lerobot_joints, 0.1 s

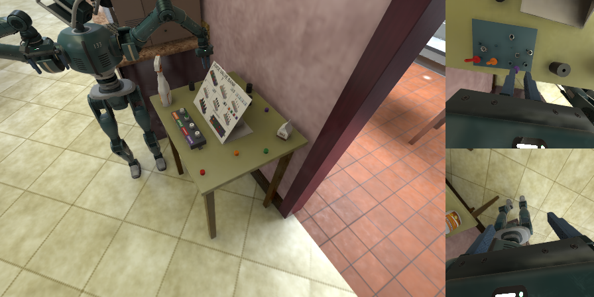R joints 133 43 -85 118 -45 103 -98, 279 -139 360, -1 0 -100, 0 -100 0, 110. L joints 148 41 89 99 60 57 55, 103 663 129, 25 4 -97, 13 -99 0, 19. Torso joints 494. Base. Camera 1412 316 907, -59 21 -78, 33 94 1
{"right_j1.pos": 132.7, "right_j2.pos": 42.6, "right_j3.pos": -85.5, "right_j4.pos": 117.9, "right_j5.pos": -44.9, "right_j6.pos": 102.7, "right_j7.pos": -98.0, "right_grip.pos": 100, "left_j1.pos": 148.1, "left_j2.pos": 40.6, "left_j3.pos": 89.3, "left_j4.pos": 99.2, "left_j5.pos": 60.3, "left_j6.pos": 57.3, "left_j7.pos": 55.4, "left_grip.pos": 17, "t1.pos": 494.5, "forward.pos": 0.0, "left.pos": 0.0, "turn_left.pos": 0.0}

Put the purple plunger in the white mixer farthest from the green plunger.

{"right_j1.pos": 132.7, "right_j2.pos": 42.7, "right_j3.pos": -85.5, "right_j4.pos": 117.9, "right_j5.pos": -44.9, "right_j6.pos": 102.8, "right_j7.pos": -98.0, "right_grip.pos": 100, "left_j1.pos": 148.1, "left_j2.pos": 42.9, "left_j3.pos": 90.3, "left_j4.pos": 98.4, "left_j5.pos": 61.3, "left_j6.pos": 55.5, "left_j7.pos": 54.2, "left_grip.pos": 18, "t1.pos": 494.5, "forward.pos": 0.0, "left.pos": 0.0, "turn_left.pos": 0.0}
